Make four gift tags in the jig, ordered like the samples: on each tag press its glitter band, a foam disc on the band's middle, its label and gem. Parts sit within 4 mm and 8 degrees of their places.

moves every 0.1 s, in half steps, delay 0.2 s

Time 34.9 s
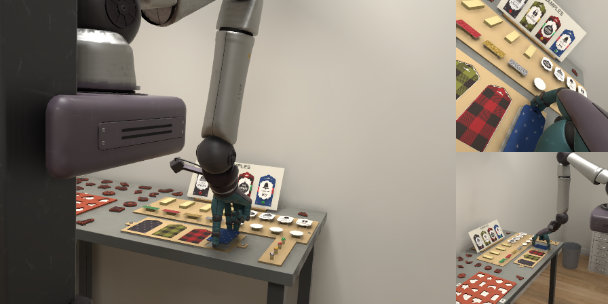C508 R502582485500600502535498594095t515493624i524603625m506602625r490540565l479539558e504443456

Rt500497499
Rt500497499m500502500
Rt500499500m500499500r500500501l500500501
Ri500499501m500499500
hold
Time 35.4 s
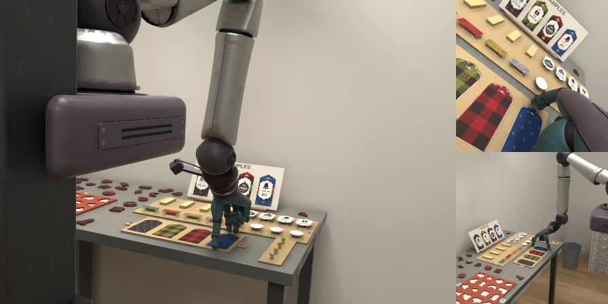C508 R502582485501600502534498594096t515489623i524606624m506606625r490540565l479539558e505444457

hold
hold
R498480506
R496462516
R491448537
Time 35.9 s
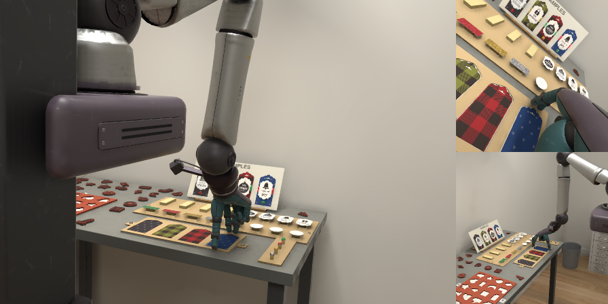C508 R502582485501600502534498594096t515489623i524605625m506605625r490540566l479539559e505444457

R489448554
R491462548
R494478530
hold
hold
